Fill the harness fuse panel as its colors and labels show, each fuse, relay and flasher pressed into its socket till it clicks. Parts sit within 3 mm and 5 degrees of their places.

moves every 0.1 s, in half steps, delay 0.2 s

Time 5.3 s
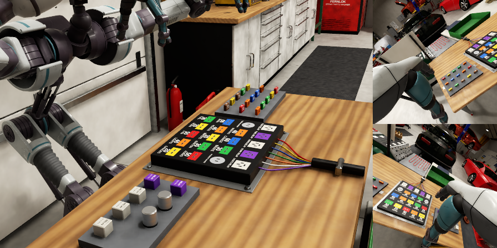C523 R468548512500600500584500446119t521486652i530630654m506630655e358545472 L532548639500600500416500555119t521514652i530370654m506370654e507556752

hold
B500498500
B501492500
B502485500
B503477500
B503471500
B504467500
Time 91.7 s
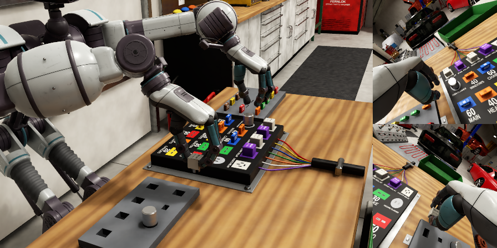C523 R501603453502600499589498455023t522536653i533579654m509579654e362569442 L546605547505600497411506545015t521460653i534425654m509424655e519564674

R586506566 L551502609
R577510557 L551500609
R563520548 L549502610
R541522529 L551500606
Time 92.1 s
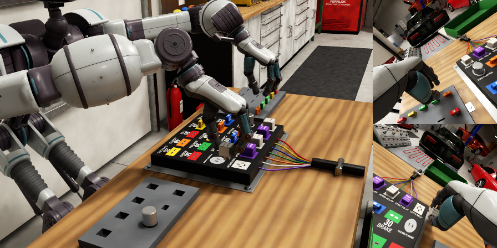C523 R519604467502600499589498455023t522536653i533579654m509579654e382568447 L557605569505600497411506546015t521460653i534425654m509424655e513567695

R518522514 L549504606e457508577
R504516502 L544516597e458506568
R500510500 L538524581
L525528551
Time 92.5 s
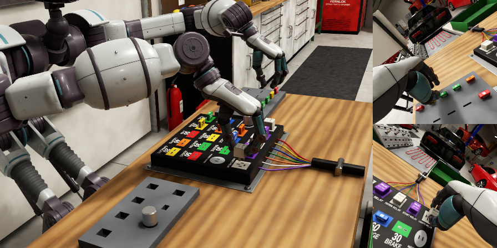C523 R526608472502600499589498455023t522536653i533579654m509579654e392570451 L567606591505600498411506546015t521460653i534425654m509424655e504570712

L512532526
L504524505
R499502498 L500514500500500500500
hold
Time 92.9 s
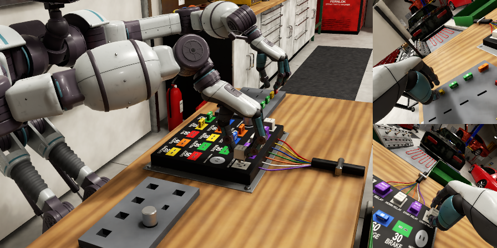C523 R527609472502600499589498455023t522536653i533579654m509579654e392570451 L571612600505600497411506546015t521460653i534425654m509424655e499572720

hold
L500500500
hold
hold
R502504499500498500500t501520494i499490497m499490497
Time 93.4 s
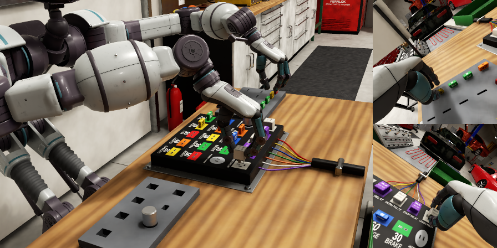C523 R526609472502600499589498455023t522536653i533579654m509579654e392571450 L571613600505600497411506546015t521460653i534425654m509424655e499572720

R503510500500496500500t501521494i499489497
R503514500500496500500t501522493m499489496
R501514502
R500514500
R500514500
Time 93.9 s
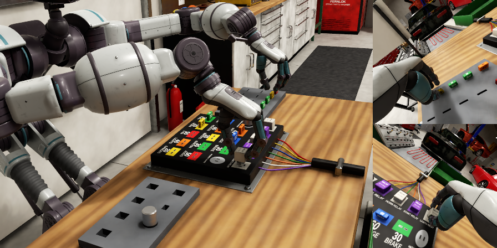C523 R527611472502600499590498457022t521536653i534579654m509579655e392571450 L571613600505600497411506546015t521460653i534425654m509424655e499572720

R500512500
hold
hold
R500512500t501511497i499494498m500495498
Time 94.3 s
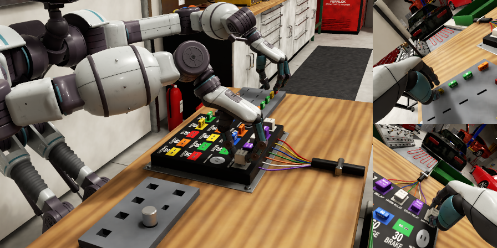C523 R527612472503600499590497457022t521536653i534579655m509579654e392572450 L571613600505600497411506546015t521460653i534425654m509424655e499572720

Rt500501500i500499500m500499500
Rt500499500i500501500m500501500
R499508498
R499502498t500500499i500501500m500501500
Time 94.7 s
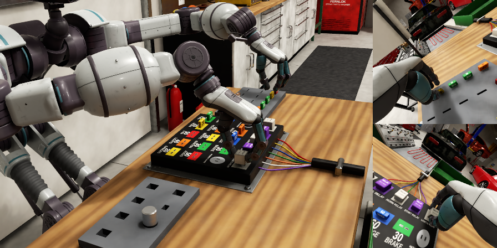C523 R527612472503600499590497457023t521535653i533579654m509579654e392572450 L571613600505600497411506546015t521460653i534425654m509424655e499572720

R500494500t500499500i500501500m500501500
R500480500t500496500i500505500m500505500
R502468499t500495501i500506500m500506500
R506464498
